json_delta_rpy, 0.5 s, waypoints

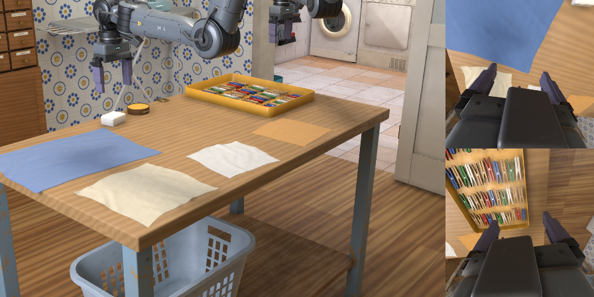R 455 -554 226, 0 0 -100, 0 -100 0, 94. L 503 258 203, 0 0 -100, 0 -100 0, 94. Base. Camera -727 1364 644, 56 -74 -36, -79 -61 1

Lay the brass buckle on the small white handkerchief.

{"right": {"position": {"x": 1.4, "y": 1.3, "z": 0.0}}, "left": {"position": {"x": 1.4, "y": 1.2, "z": 0.8}}, "base": {"forward": 40.0, "left": 24.1, "turn_left": 14.0}}
